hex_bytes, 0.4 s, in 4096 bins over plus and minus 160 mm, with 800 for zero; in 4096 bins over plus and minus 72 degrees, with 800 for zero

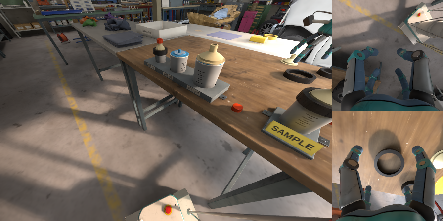R 560 166 441, -1 100 1, 97 0 23, 126, tips 0 -72 123, 71 0 123, 0 71 123, -71 0 123. L -453 32 39, 0 100 0, 93 0 36, 58, tips 0 35 123, 35 0 123, 0 -36 123, -36 0 123. Base. Head -21 46. Camera 250, 0 72 69, 100 0 0

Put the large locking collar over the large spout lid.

7B98BC8FE8027FA6FF0058008008008008008008008008008008008008008008008008008008A4800800800800800800800800800800800800800800800800800
